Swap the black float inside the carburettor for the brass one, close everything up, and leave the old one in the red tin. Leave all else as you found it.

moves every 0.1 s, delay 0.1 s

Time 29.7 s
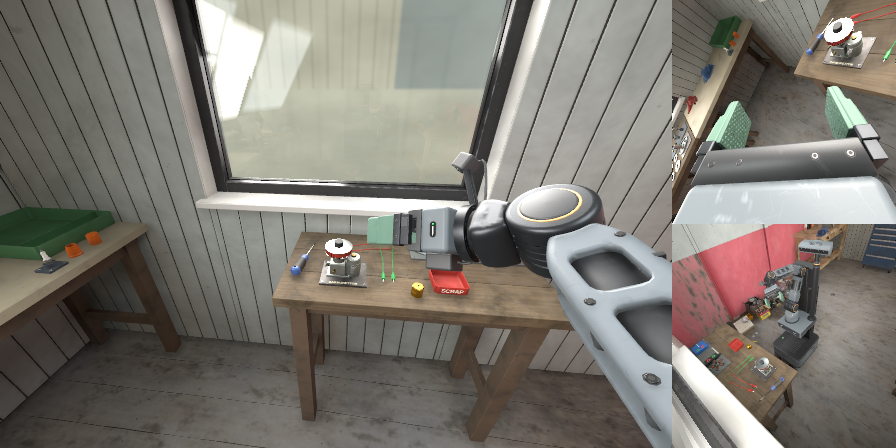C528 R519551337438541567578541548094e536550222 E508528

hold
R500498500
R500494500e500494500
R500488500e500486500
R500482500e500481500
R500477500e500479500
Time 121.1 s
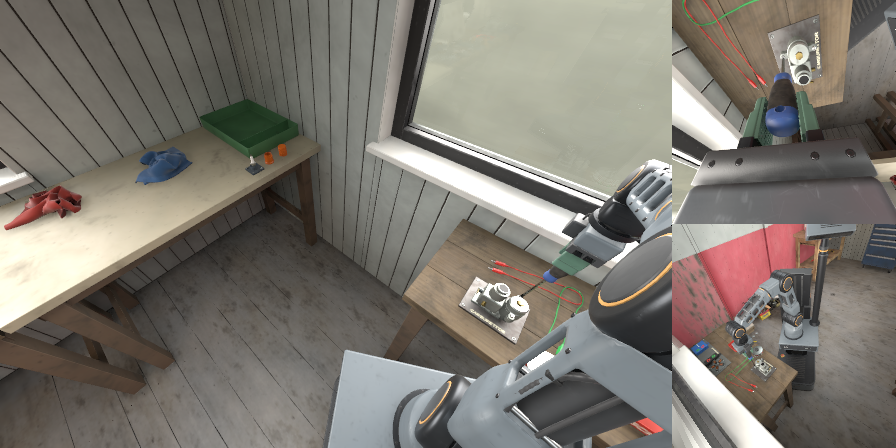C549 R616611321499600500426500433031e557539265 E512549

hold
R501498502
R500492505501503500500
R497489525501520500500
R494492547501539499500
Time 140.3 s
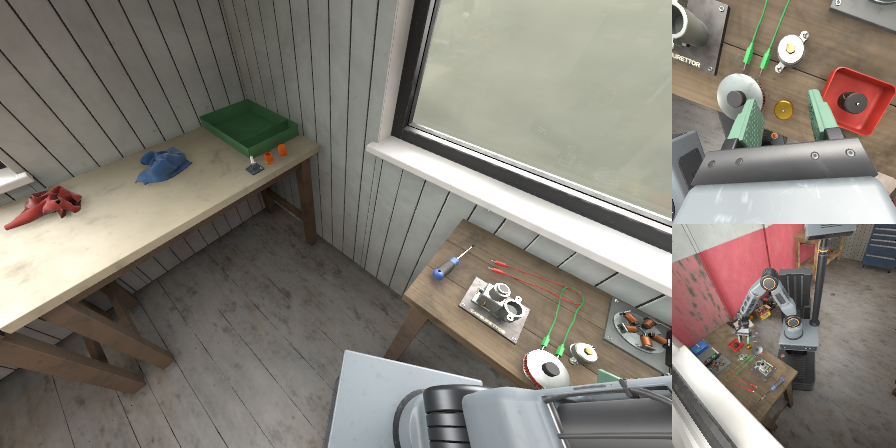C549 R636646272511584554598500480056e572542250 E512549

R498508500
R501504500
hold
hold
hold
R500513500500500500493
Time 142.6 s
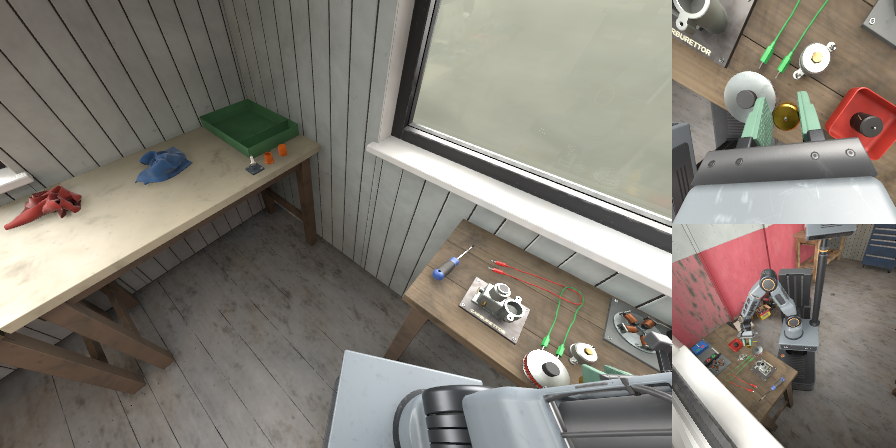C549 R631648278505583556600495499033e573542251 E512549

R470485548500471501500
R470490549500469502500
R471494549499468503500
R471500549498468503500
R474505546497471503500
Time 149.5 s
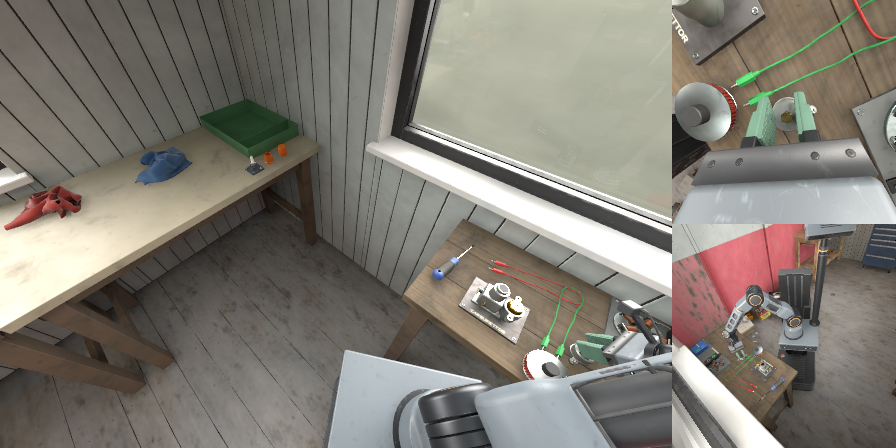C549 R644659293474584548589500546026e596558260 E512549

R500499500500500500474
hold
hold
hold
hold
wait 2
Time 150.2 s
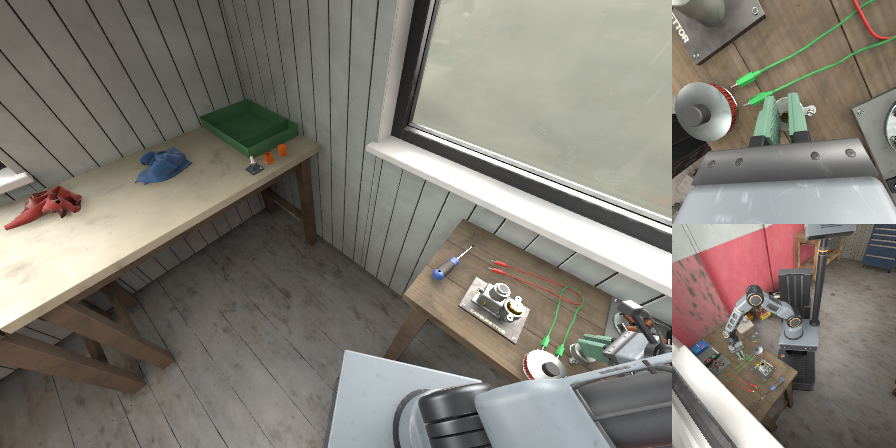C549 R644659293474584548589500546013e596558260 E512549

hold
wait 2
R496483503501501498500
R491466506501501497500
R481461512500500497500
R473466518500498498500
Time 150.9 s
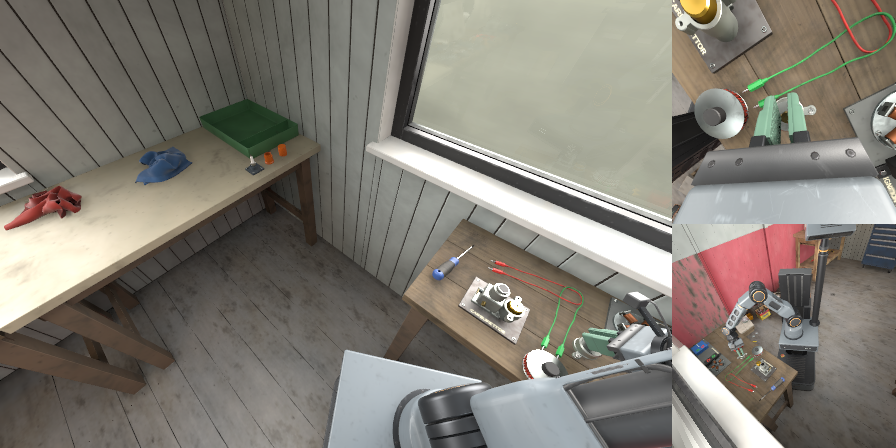C549 R641650295478584549589497545013e591553260 E512549

R466473523501496499500
R461480525501495500500
R460486526500494502500
R459491527499492503500
R458496528499492503500
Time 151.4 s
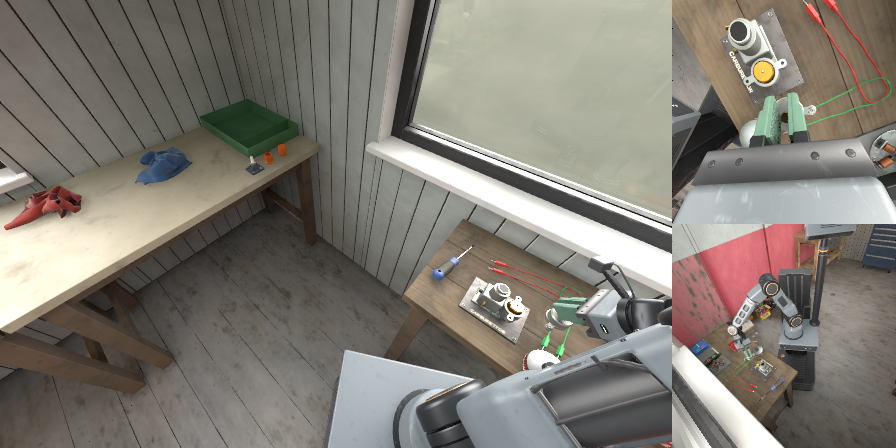C549 R621638309474584547585497553013e573543262 E512549

R462500526499492503500
R476504516500495502500
R492507505
R500507500
R501505500
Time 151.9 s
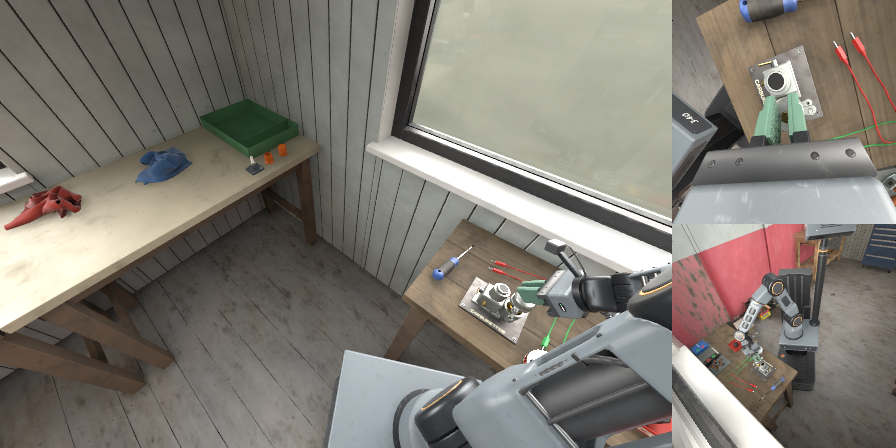C549 R608639318467584544580500560013e567542265 E512549

hold
hold
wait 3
R500502499
R501504499
R501505499
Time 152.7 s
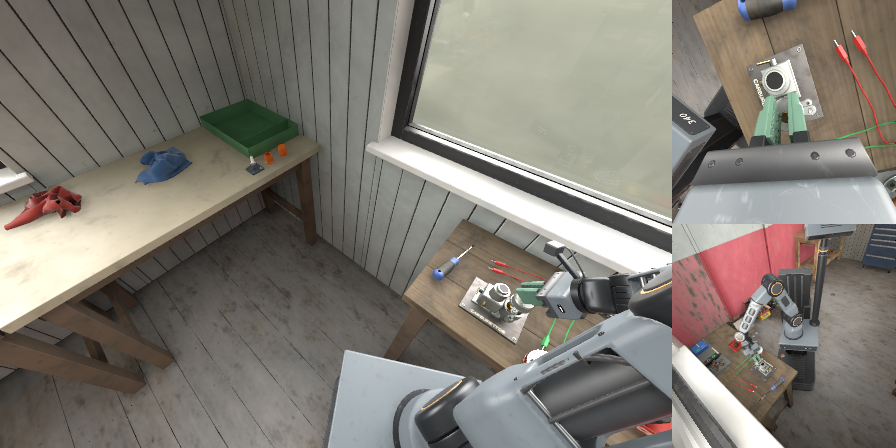C549 R608640317467584544580500560013e569542266 E512549

R500505500
R500505500
R500505500
R500505500
R500505500
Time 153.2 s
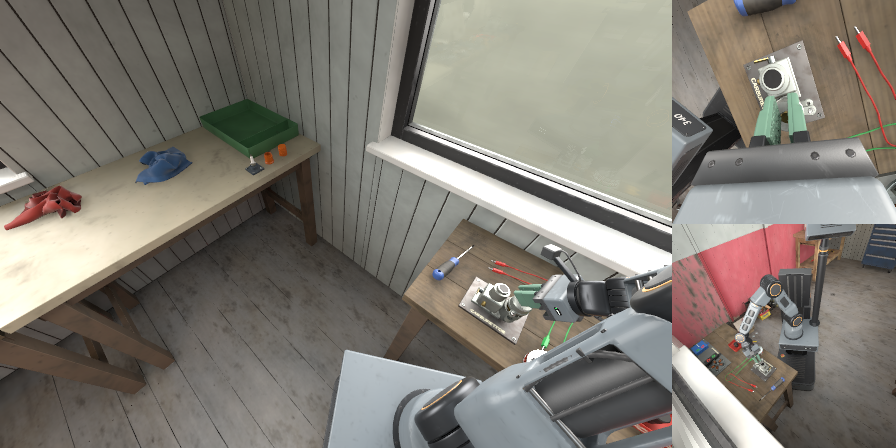C549 R608643317467584544580500560013e570543267 E512549

R500505500
R500504499
R500503499
R500503500
R500503500
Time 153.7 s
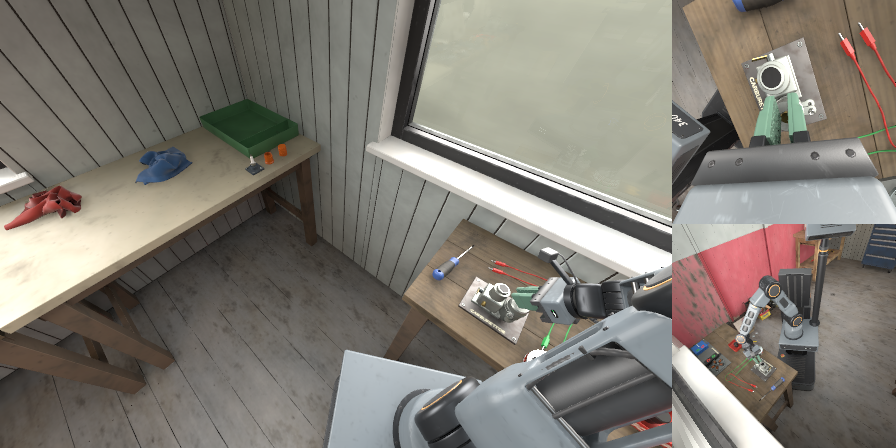C549 R608646317467584544580500560013e572544267 E512549

R500500500
hold
hold
hold
hold
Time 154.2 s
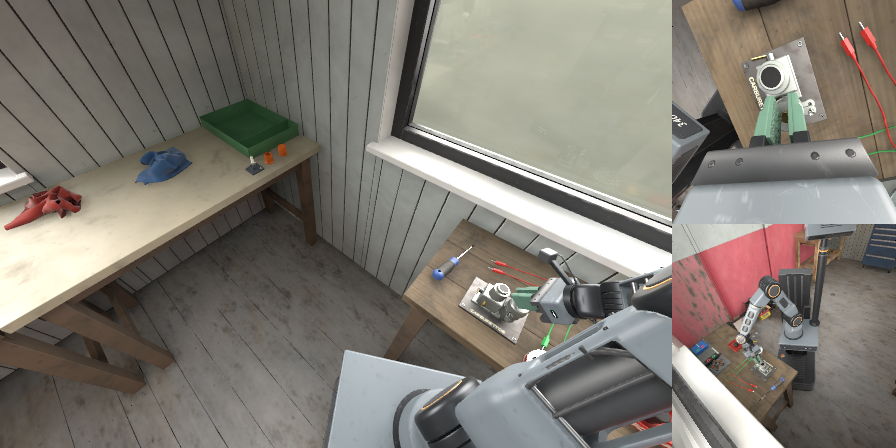C549 R608646317467584544580500560013e572544267 E512549

hold
R500500500500497500500
R499500500500495500500
R499500500500494500500
R499500500500494500500
R499500501500494500500
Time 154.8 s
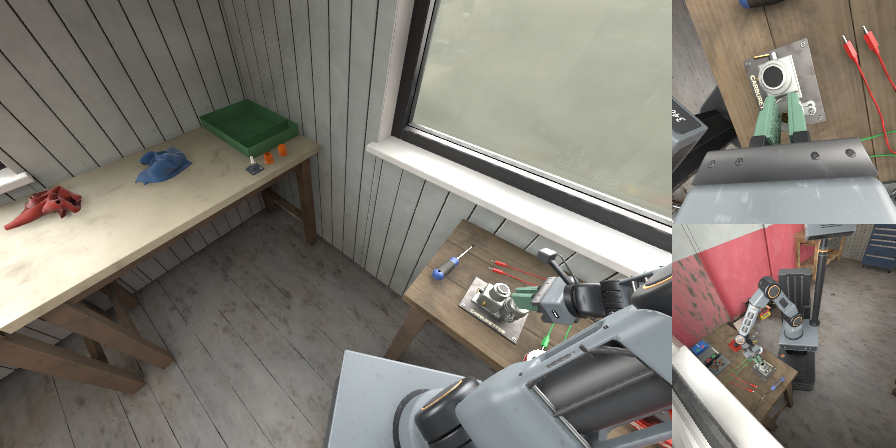C549 R608646317464584542576500565013e573544268 E512549

R499500501500495500500
R499500500500495500500
R499499500500495500500
R500500500500496500500
R500500500500498500540
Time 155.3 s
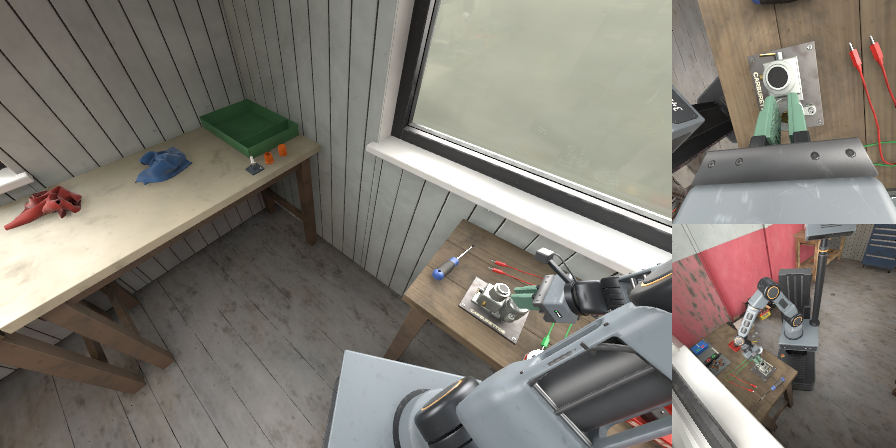C549 R608646317460584538569500572013e574545269 E512549

R500500500500500500540
R500500500500500500540
R500500500500500500540
R500500500500500500540
R500500500500500500540
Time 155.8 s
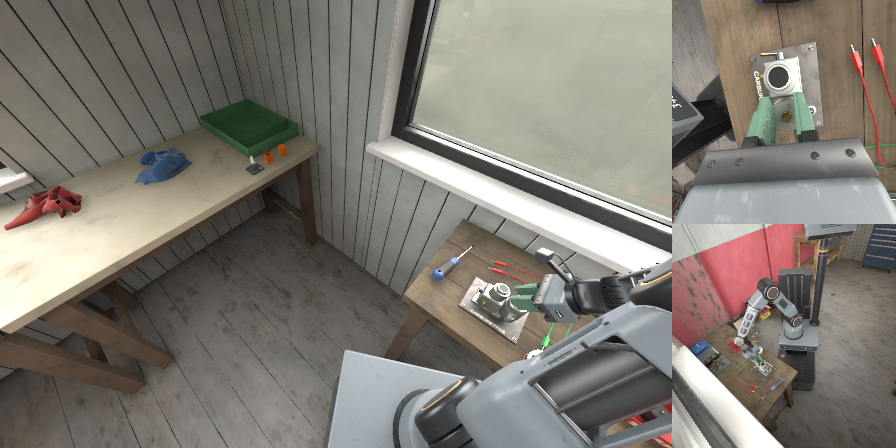C549 R608646317460584537568500574029e574545269 E512549

R500500500500500500540
R500500500500500500533
hold
hold
hold
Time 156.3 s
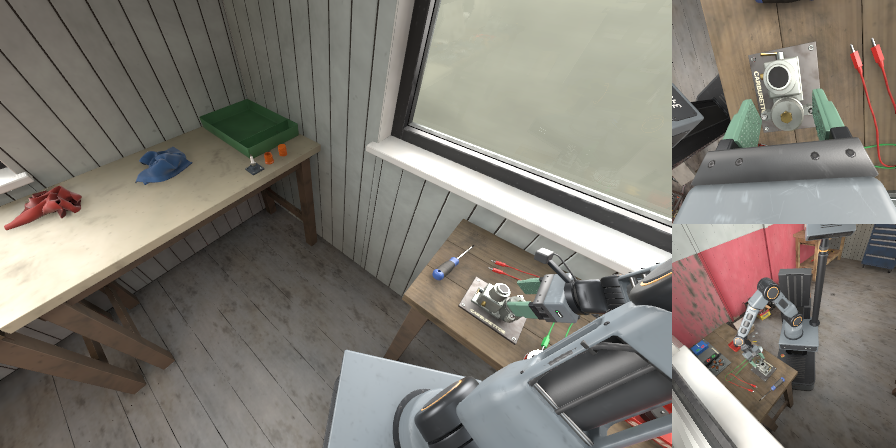C549 R608646317460584537568500574069e574545269 E512549

hold
hold
hold
R499492501501488492500
R498485502502475483496
R495486505502467479500
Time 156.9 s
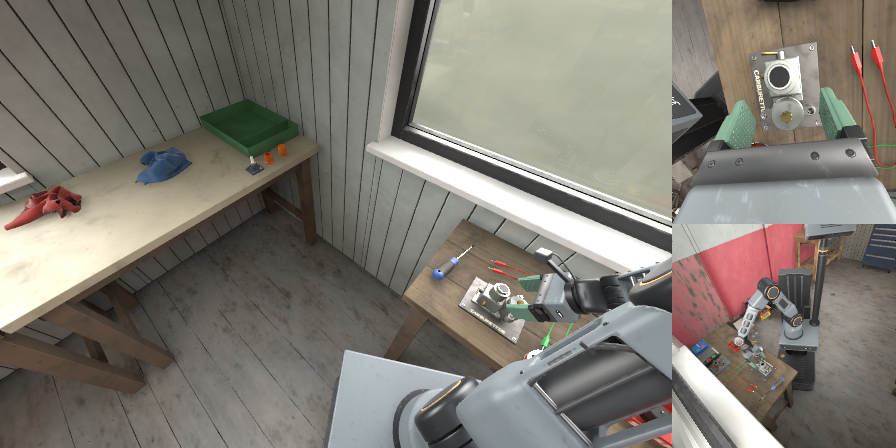C549 R607645317461585535562496578080e572545269 E512549

R494490507502463479494
R493493508501461480500
R492495509500461481500
R492496510500460482500
R492496510499459483497
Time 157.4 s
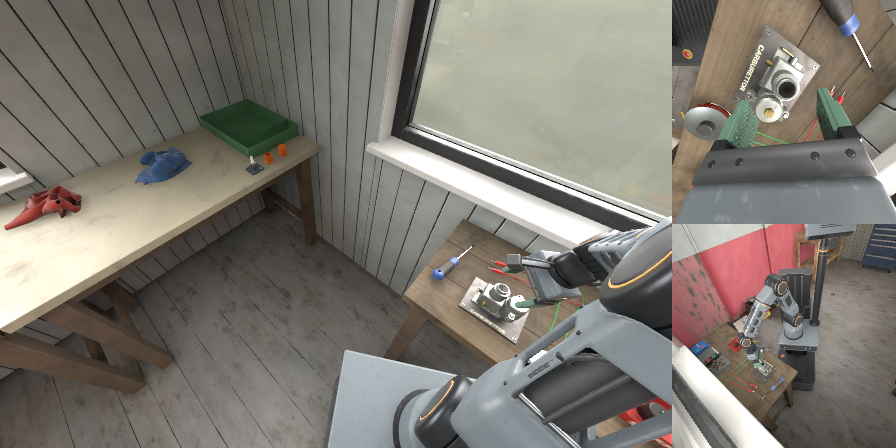C549 R604639321479597516493482598074e562541269 E512549

R491496510499460484500
R491498511498459485500
R491498511497459486500
R491499512497459486500
R491499512497459486500
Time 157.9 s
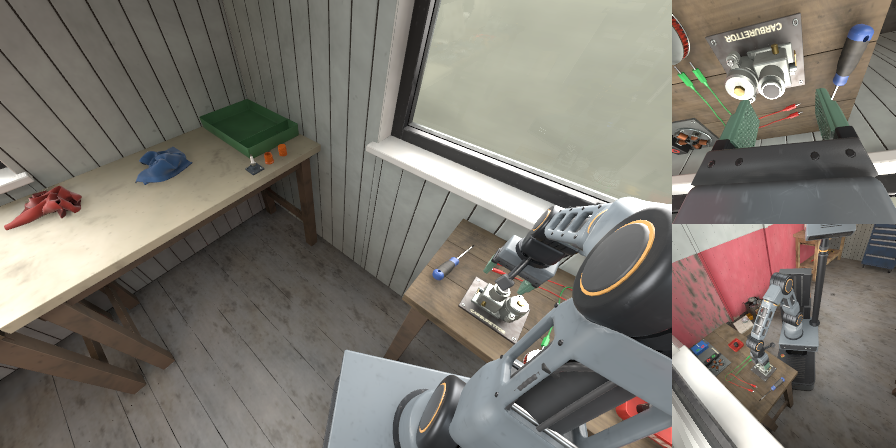C549 R599638327502600505422498562071e556540269 E512549

R491499512496459487496
R491499512494459487500
R491500513494459487495
R490501513493459488500
R490501513492459488500
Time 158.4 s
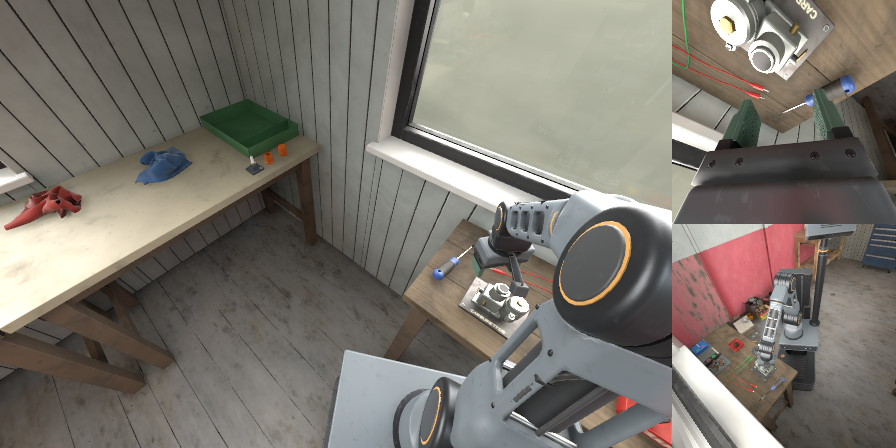C549 R594637334524597506404524487066e551539269 E512549

R490502513492459487500
R490502513492459487500
R489503513491459488500
R489504514490459488500
R490505514490460487500
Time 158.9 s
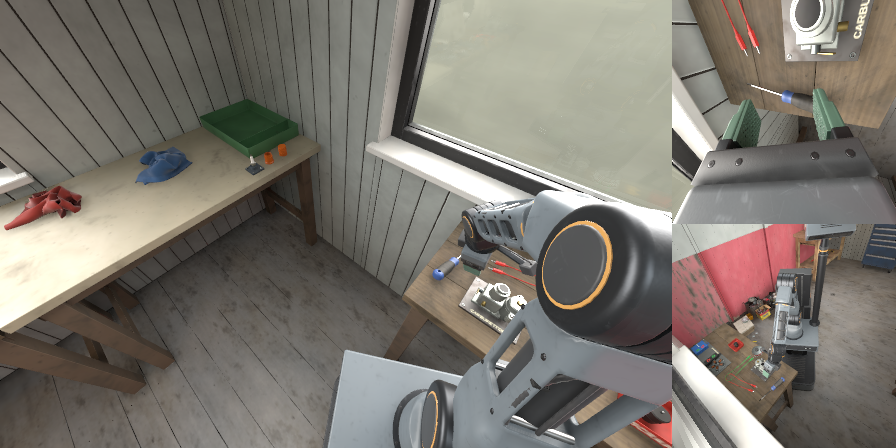C549 R589639341538591516451535420066e549539271 E512549

R489506513490460487500
R489508512489460487500
R491510511487460487500
R493513509486461488500
R494515507487463488500
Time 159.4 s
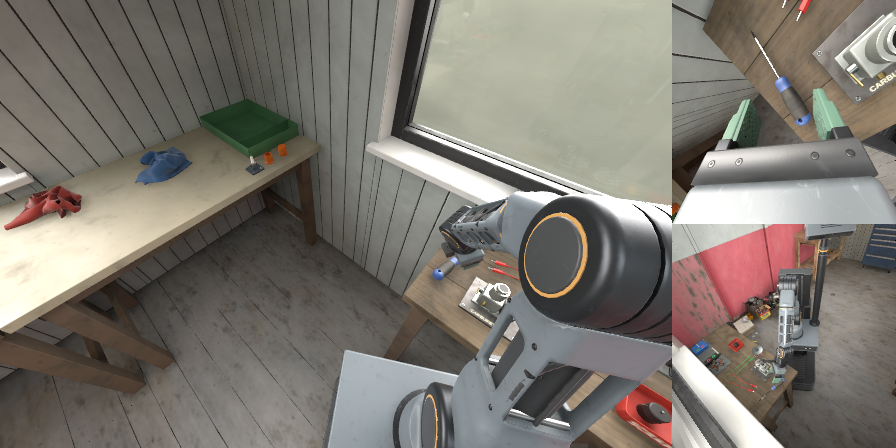C549 R583643348543586528529517406066e548540275 E512549

R496513503492477493500
R498509500
R500504500
R501502500
hold
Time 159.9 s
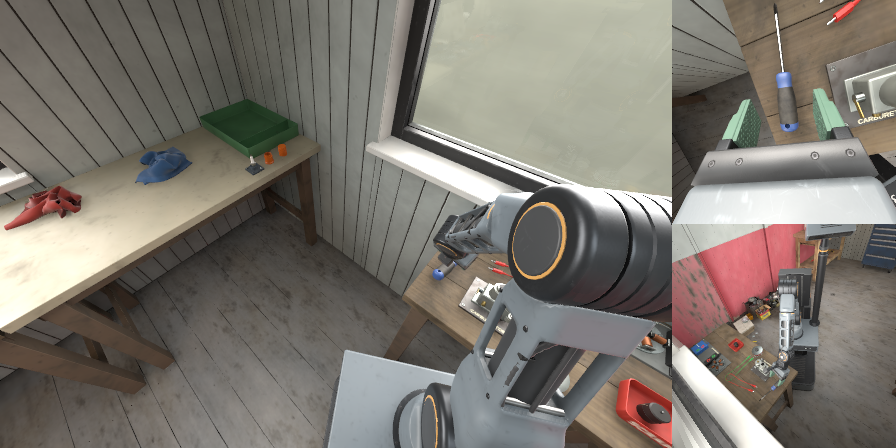C549 R581648350542585532561500421066e548542280 E512549

hold
hold
R494514497500501499489
R489528494500502499484
R489532493
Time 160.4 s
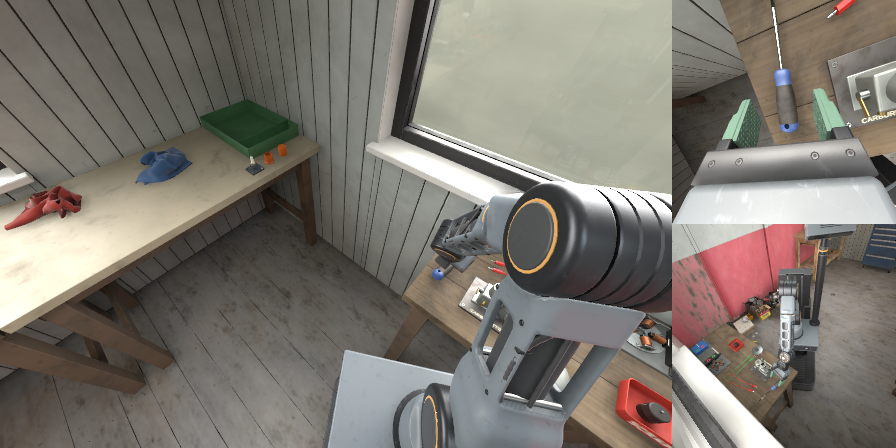C549 R580653350543585532560500420066e548543282 E512549

R491528494500501501500
R494521496
R497515498
R499508499
hold
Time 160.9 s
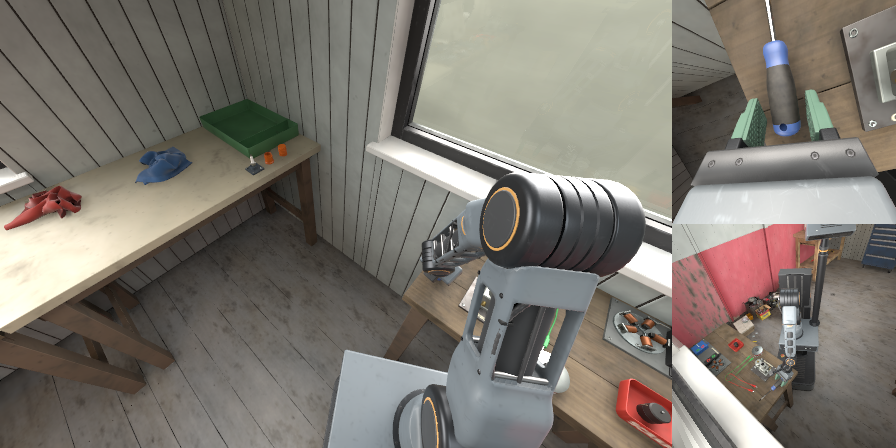C549 R576665347543585531559500419050e548548292 E512549

hold
R500499500500500500460
R500500500500500500460
R500500500500500500460
hold
R500500500500500500460
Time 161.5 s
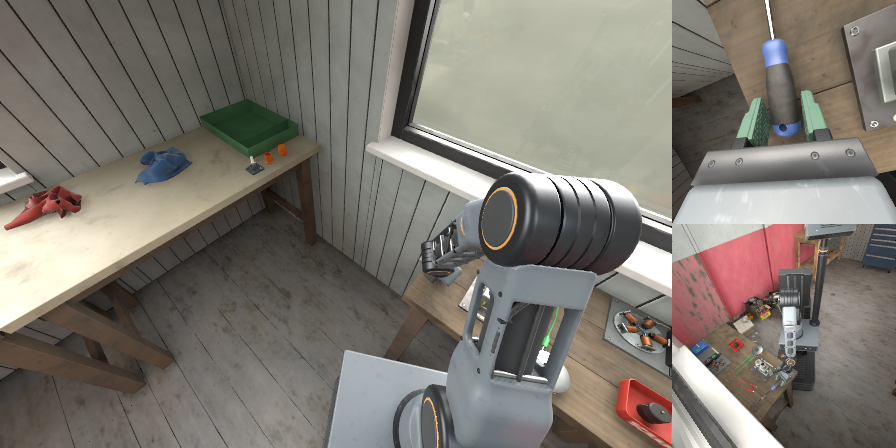C549 R576665347543585531559500419037e548548292 E512549

hold
hold
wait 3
R501484499500503502500
R502468498500506503500
R502461497500508505500
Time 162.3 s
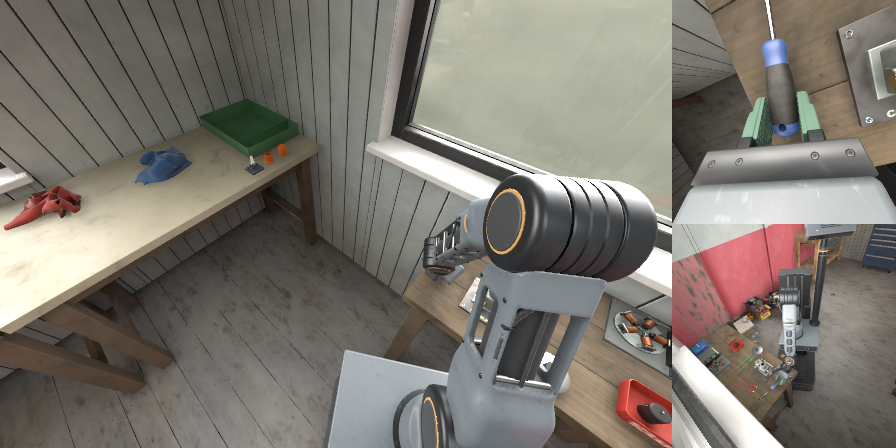C549 R577661347542586530556501417033e548547289 E512549

R503461497500510508500
R505459495500512510500
R507456491499514512500
R511452485497517517500
R514449479497520521500
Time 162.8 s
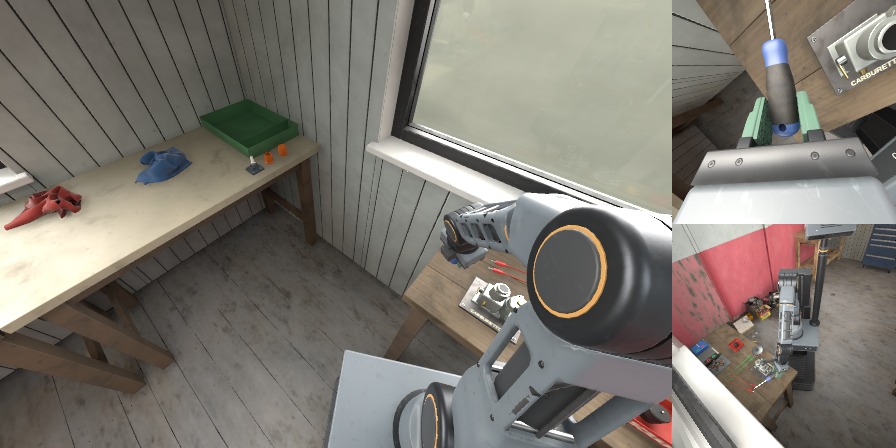C549 R579638343530593520535509407033e547539270 E512549

R518451473497521525500
R522455469497521528500
R527464464498521530500
R530472460499521532500
R533482457501521534500
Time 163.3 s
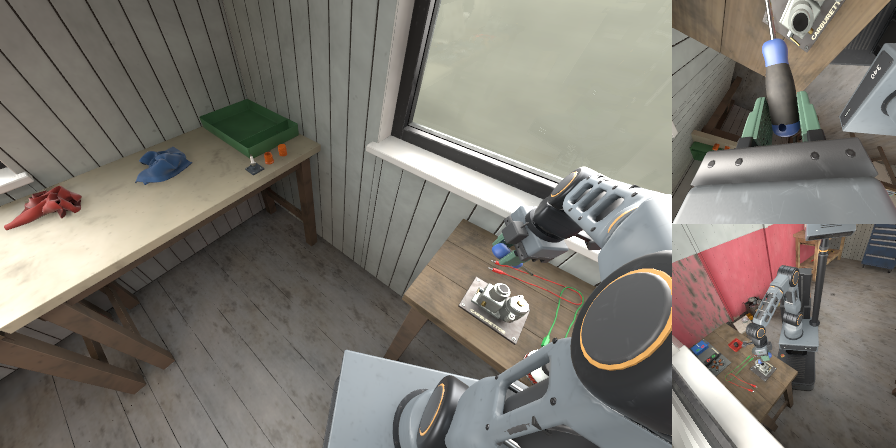C549 R590614326485598514491512401033e547537257 E512549

R535491457503521536500
R533505460505520536500
R529518465507518535500
R519528477507513527500
R508533489506509519500
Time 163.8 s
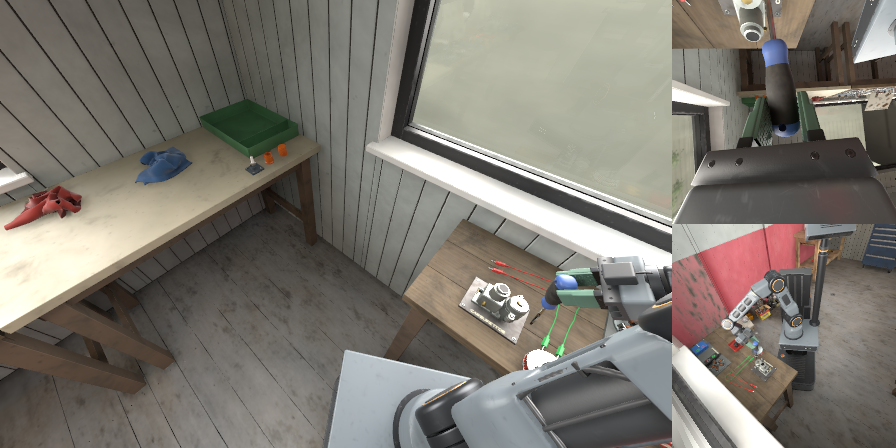C549 R607615306437568537452503412033e565540261 E512549

R501523497503505510500
hold
hold
hold
R500501500500500500507
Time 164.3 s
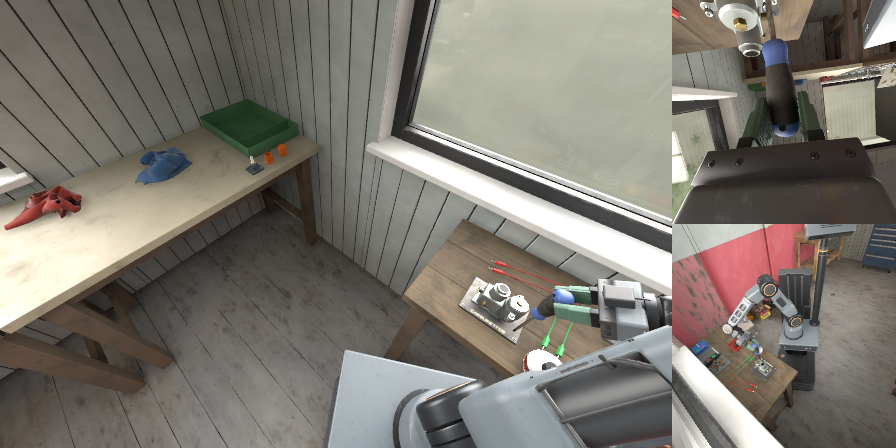C549 R608622304432558544446500416033e576545262 E512549

hold
R500502500
R500503500
R500503500
R500502500
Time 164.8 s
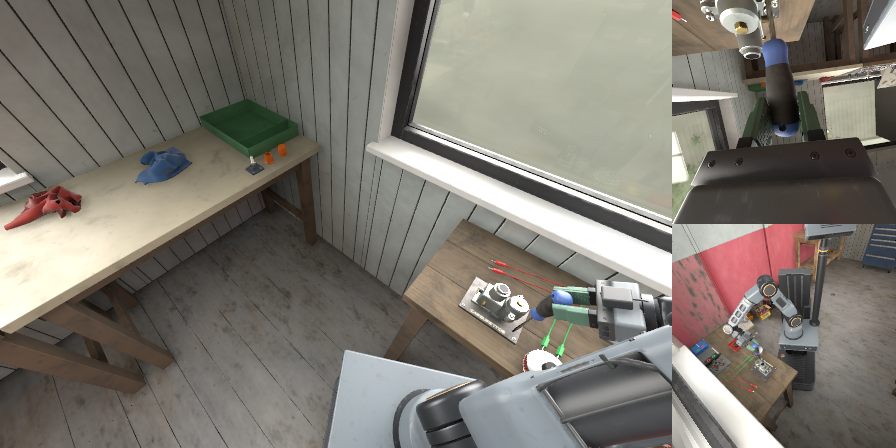C549 R608623304432558544446501416033e576545262 E512549

R500500500
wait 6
R500501500
hold
hold
R500502500497500496500
R501502499493499490500
R501503499491500486500
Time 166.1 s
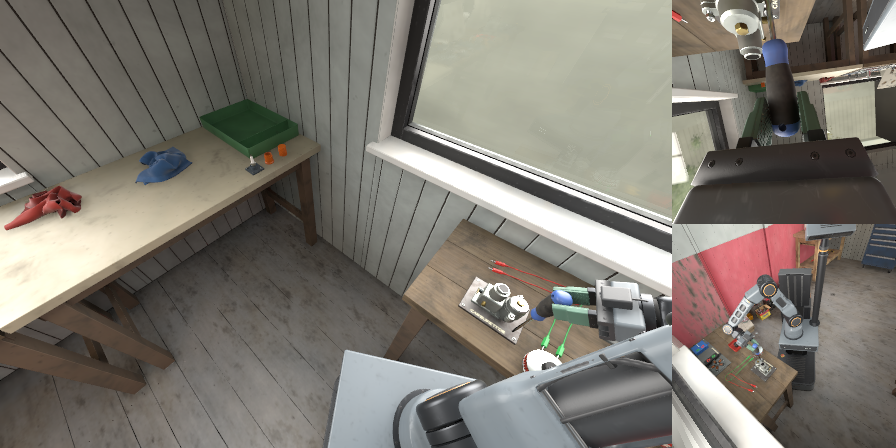C549 R608623304433560543446500416033e576545262 E512549

R502503499491500484500
R502504499491500484500
R502504500490500484500
R502504500490500484500
R501504500491500484500
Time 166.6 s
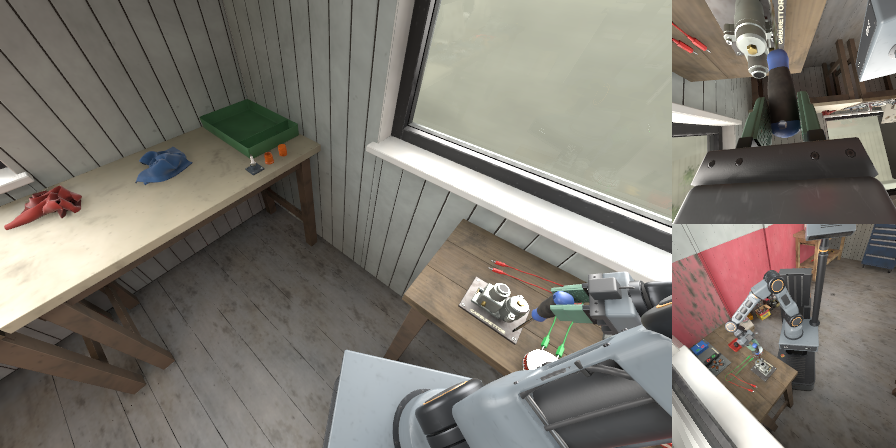C549 R609624304452582530447500415033e565540261 E512549

R501503499491500484500
R502503499490500484500
R501503499490500484500
R501502499490500484500
R501502499490500484500
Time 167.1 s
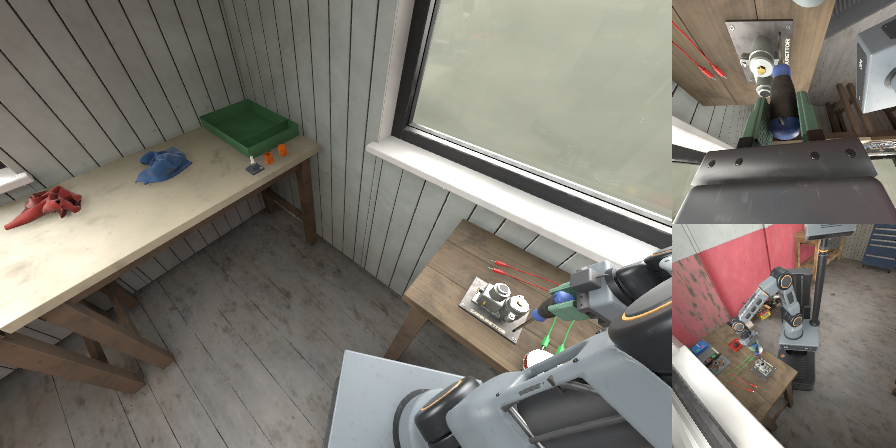C549 R610624303478596514447500415032e555538259 E512549

R501502499490500485500
R501502500492500488500
R501502500496500494500
hold
hold
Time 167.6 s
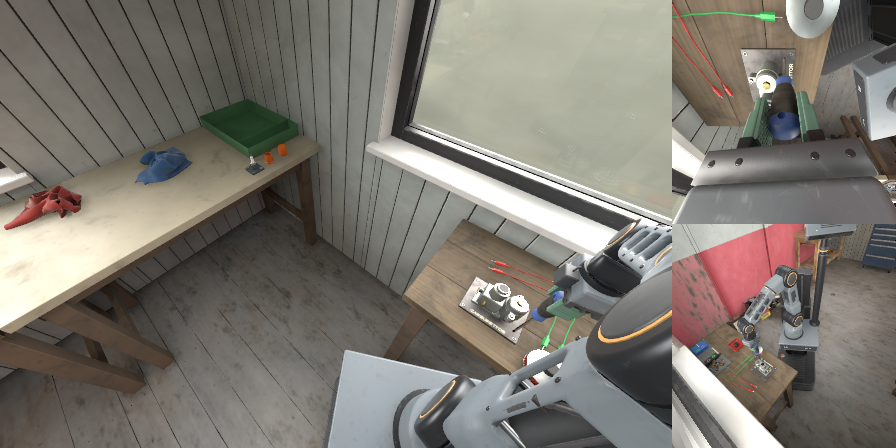C549 R610624303500600500447500415032e550537257 E512549

hold
R500502500500500499490
R500501500500499500500
R500491500499496500500
R500479501499491500500
R500464501500480500500
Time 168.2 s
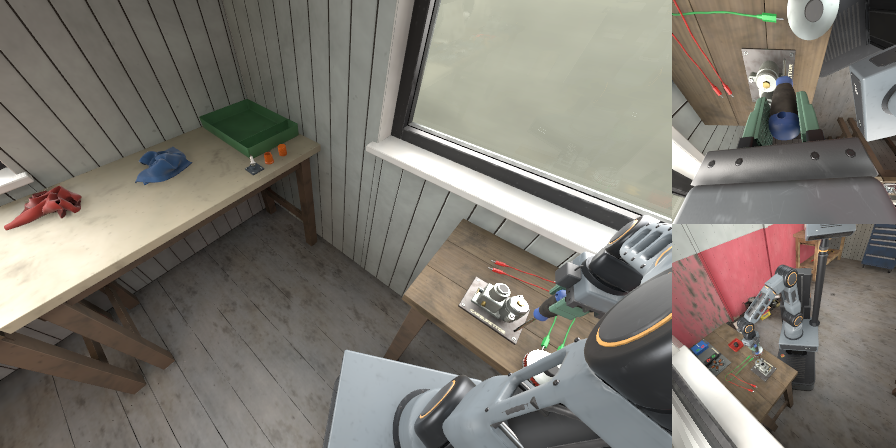C549 R610622303500600499451500413031e549537256 E512549

R499458503500470500500
R491473512500466500500
R484492519500467500500
R488500514500479500500
hold
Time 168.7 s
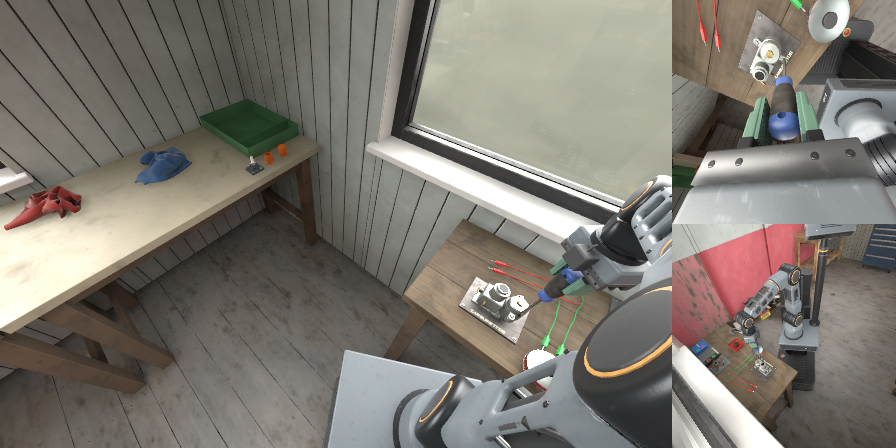C549 R606609308501600500503499400031e545536253 E512549

R499500500
hold
hold
hold
R501503500
R500505499
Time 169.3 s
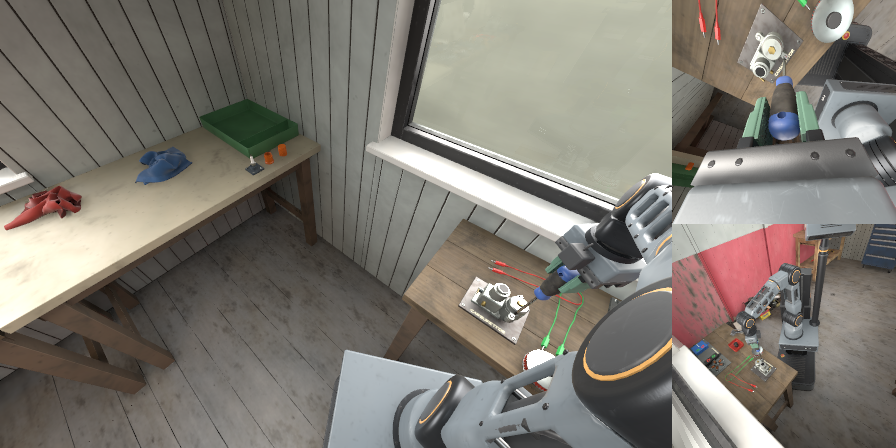C549 R605609309501600500505500400031e544536253 E512549

R500507499
R500507500
hold
hold
hold
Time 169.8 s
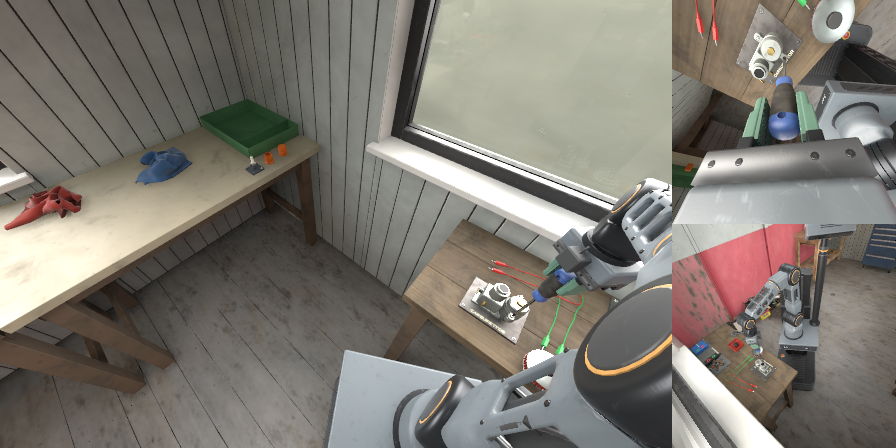C549 R605611309500600500505500400031e545536254 E512549

R500505499501525500500
R500505498501550500500
R499505498500558500500
R499505499500559500500
R499505499500560500500
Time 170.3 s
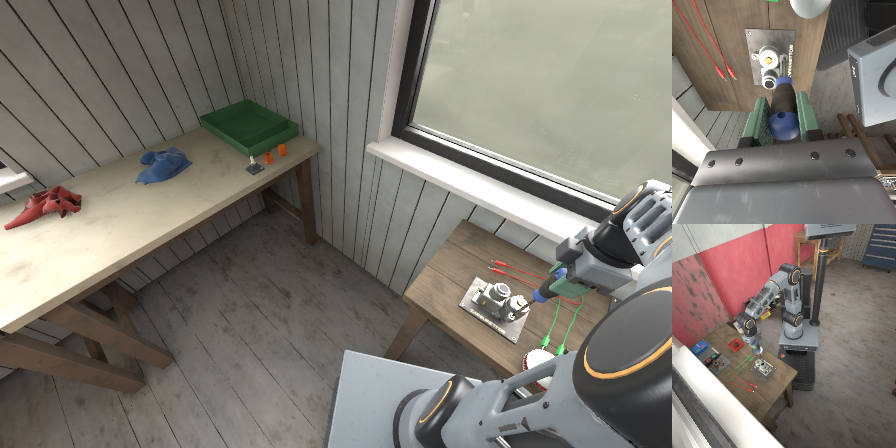C549 R605611308500600500440500420031e545536253 E512549

R498505499500560500500
R498505500500560500500
R498505500500559500500
R498505500500560501500
R498505501500560501500
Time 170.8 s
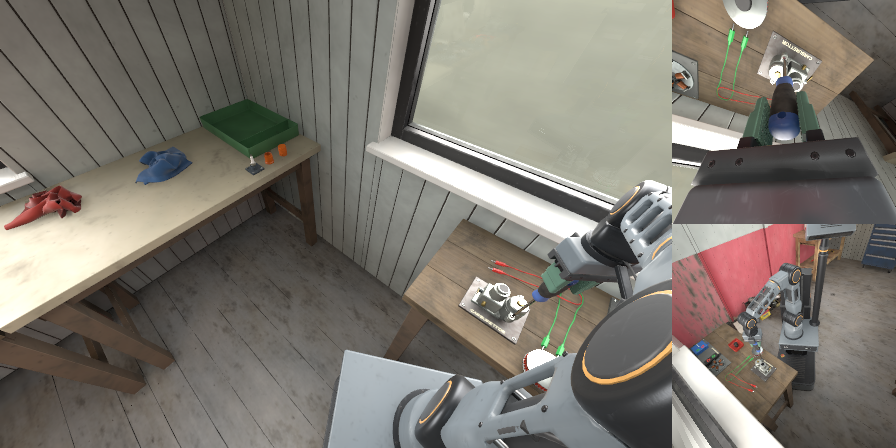C549 R604611308500600499402501519031e544536253 E512549

R498505501500560500500
R498505502500560500500
R499505502501560501500
R499505502501560501500
R499505502501560501500
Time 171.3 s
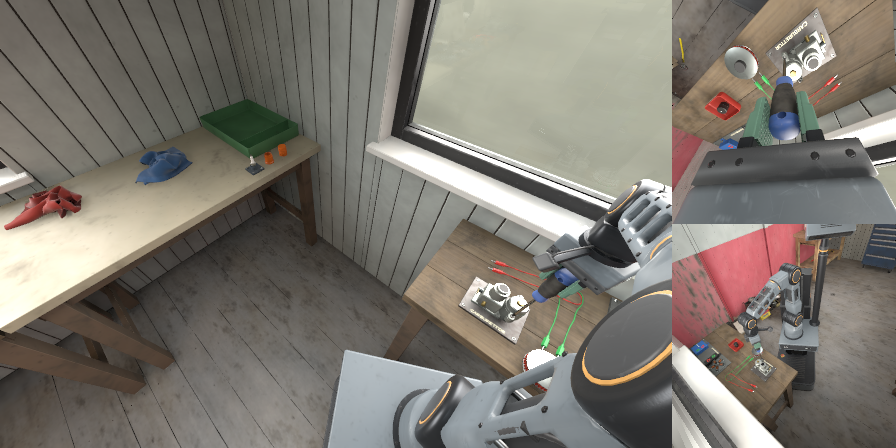C549 R603611308500600500475500597031e544536253 E512549

R500505503500560500500
R500505503500560501500
R501505502501559501500
R501505502501560500500
R501505502501560500500
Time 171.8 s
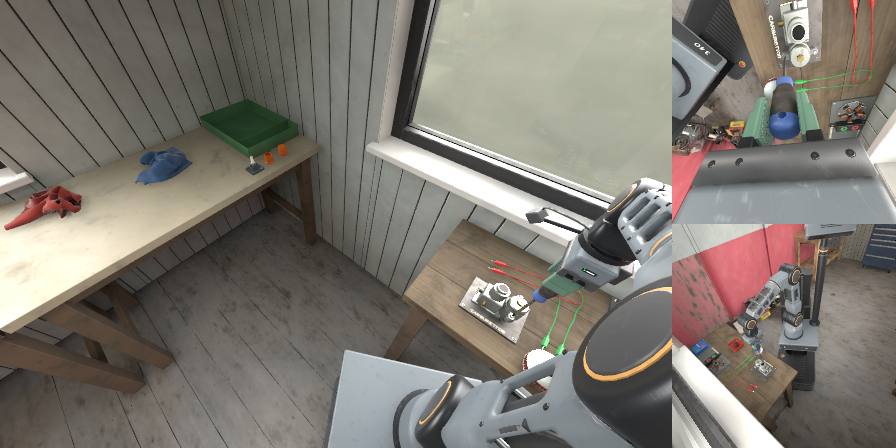C549 R604611309500600500576500565031e545536254 E512549

R502505502501560500500
R502504501501556500500
R501499501501535500500
R500495501501508500500
R499494500501478500500
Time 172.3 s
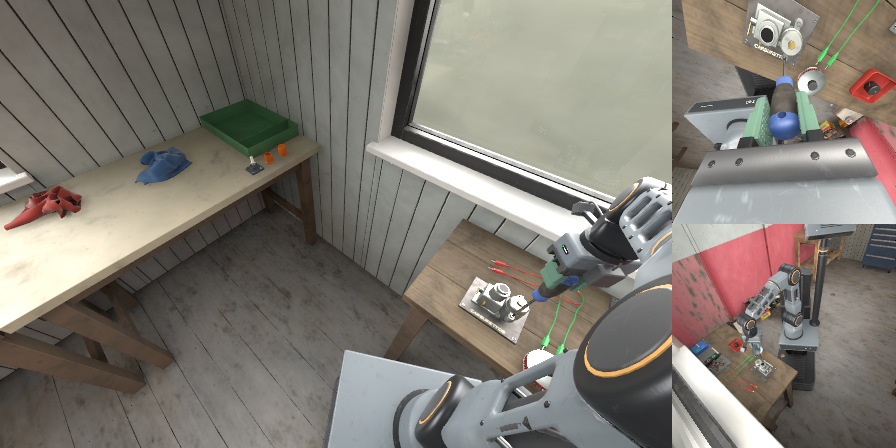C549 R604610309500600500599500484031e545536254 E512549

R498497500500454500500
R498500500500443500500
R498500499500441500500
R499500498500441500500
R499500498500441500500
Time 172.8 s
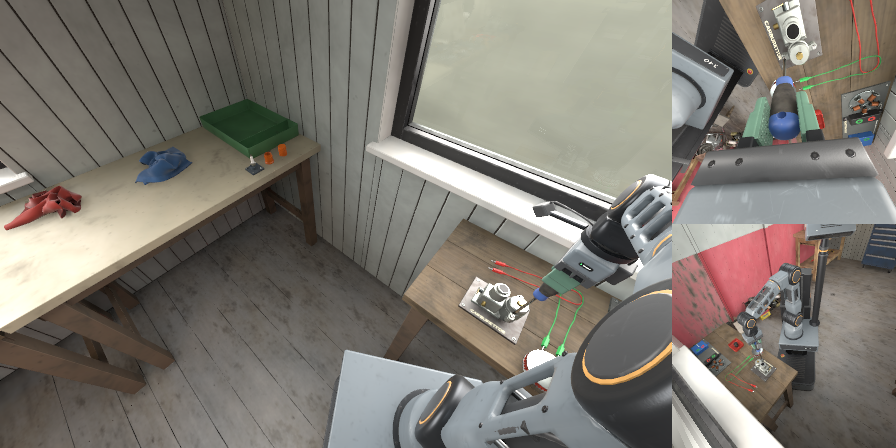C549 R603609309499600501573500568031e544536253 E512549

R499500498500441500500
R500499498500441500500
R500500498500441499500
R501500498500441499500
R501500498499441500500
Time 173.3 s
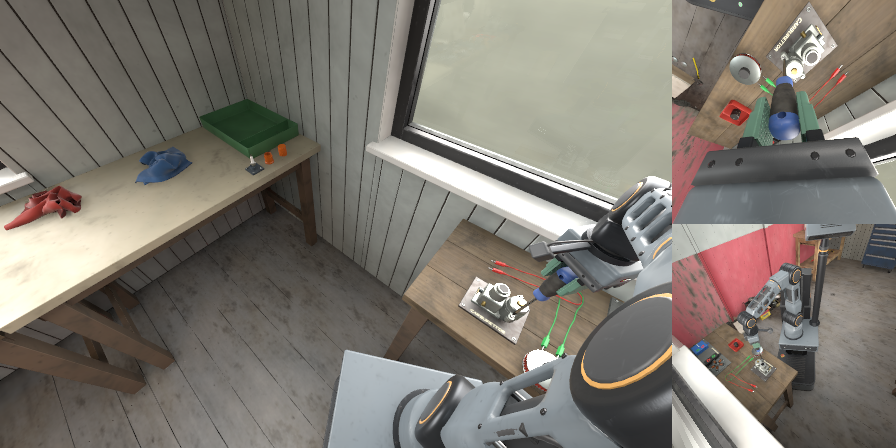C549 R603609308500600500470500595031e543536252 E512549

R501499499499441500500
R502500499500441500500
R502500499500441500500
R502500500500441500500
R502500500500441500500
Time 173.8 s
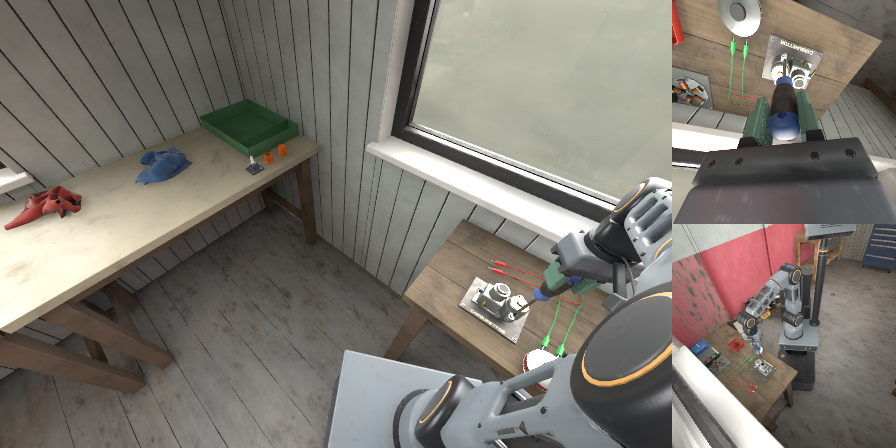C549 R604609307500600499401500514031e544536253 E512549

R502500500500442500500
R502500501500441500500
R501499502500441499500
R501499502500441499500
R501500501500441500500
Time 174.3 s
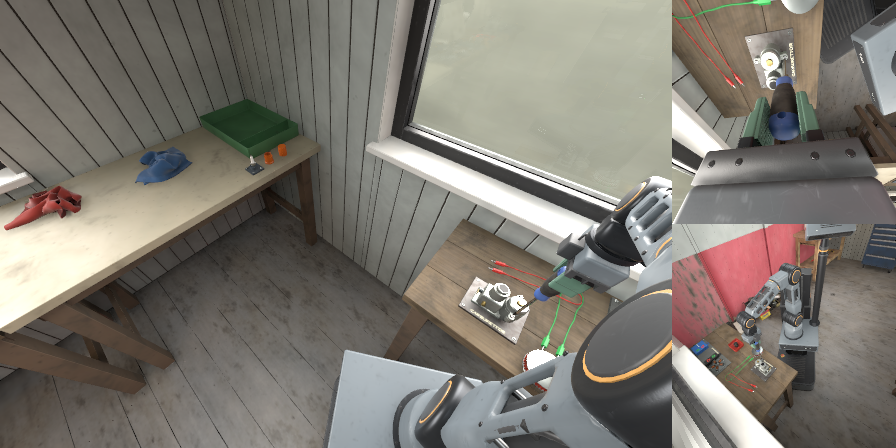C549 R605609308501600500444500417031e544536253 E512549

R501500502500445500500
R500500501500466500500
R500500500500488500500
R500500500
hold
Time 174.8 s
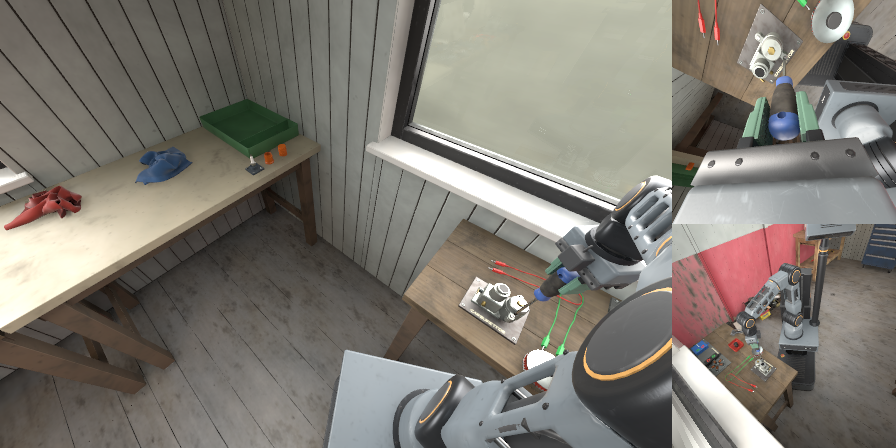C549 R605609308501600500505500400031e544536253 E512549

hold
R500501500
R499503500
R499505500
R500506500
R500504500
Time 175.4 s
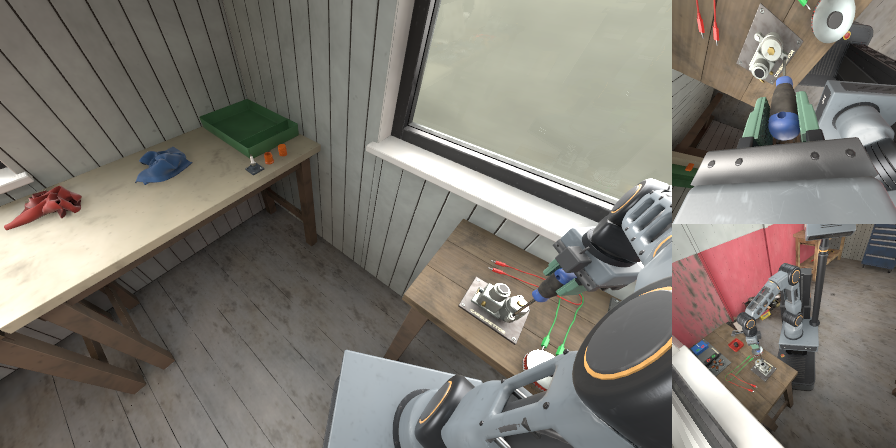C549 R605611308501600500505500400031e545536253 E512549

hold
R500504500
hold
R500504500500504500500
R500504499500525500500
R500504499500547500500
R499504498500557500500
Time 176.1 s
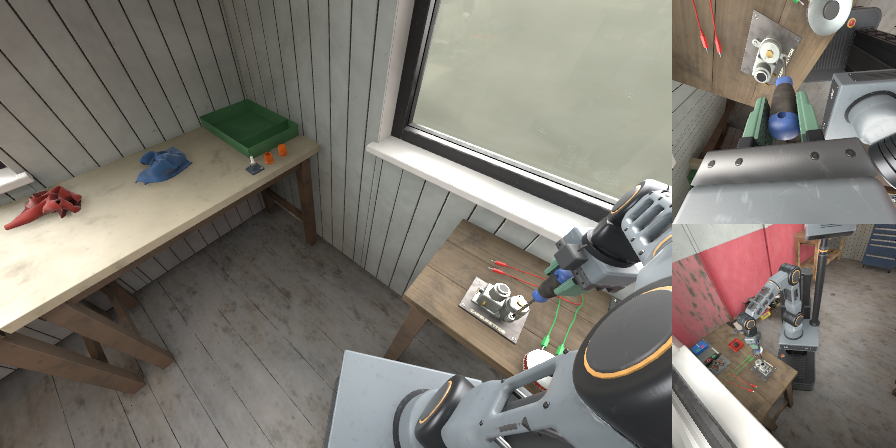C549 R605611308501600500479500402031e545536254 E512549

R499504498500560500500
R498504498501560500500
R498504499500559501500
R498504500500559501500
R498504500500560501500
